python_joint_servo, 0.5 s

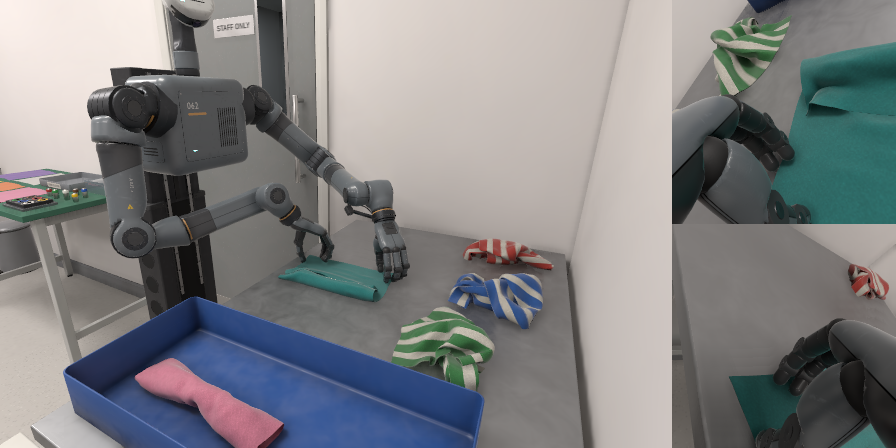R joints 5 15 -61 113 -5 -67 21, 381 90 817, 6 -2 -100, 70 71 3, 42, tips 17 17 124, 26 75 125, 6 76 125, -15 75 121. L joints 32 37 -47 91 48 -50 1, 606 93 816, 1 -1 -100, -71 70 -1, 43, tips 17 -17 123, 26 -76 125, 6 -76 125, -15 -75 121. Torso joints 692. Base. Camera 920 -754 1260, -45 83 -32, 88 48 0
right.servo_j([0.086, 0.259, -1.068, 1.971, -0.081, -1.164, 0.367])
right.gripper.move(0.042)
right.move_thumb(0.017, 0.017, 0.124)
right.move_index(0.026, 0.075, 0.125)
right.move_middle(0.006, 0.076, 0.125)
right.move_ring(-0.015, 0.075, 0.121)
left.servo_j([0.559, 0.649, -0.824, 1.590, 0.841, -0.865, 0.017])
left.gripper.move(0.043)
left.move_thumb(0.017, -0.017, 0.123)
left.move_index(0.026, -0.076, 0.125)
left.move_middle(0.006, -0.076, 0.125)
left.move_ring(-0.015, -0.075, 0.121)
torso.move(0.692)
base.move(0.000, 0.000, 0.000)

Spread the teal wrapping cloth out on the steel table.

right.servo_j([0.083, 0.261, -1.068, 1.968, -0.083, -1.155, 0.368])
right.gripper.move(0.035)
right.move_thumb(0.017, 0.022, 0.124)
right.move_index(0.026, 0.072, 0.125)
right.move_middle(0.006, 0.073, 0.125)
right.move_ring(-0.015, 0.071, 0.121)
left.servo_j([0.556, 0.648, -0.825, 1.586, 0.840, -0.859, 0.015])
left.gripper.move(0.009)
left.move_thumb(0.018, -0.038, 0.120)
left.move_index(0.025, -0.062, 0.122)
left.move_middle(0.006, -0.067, 0.123)
left.move_ring(-0.014, -0.065, 0.121)
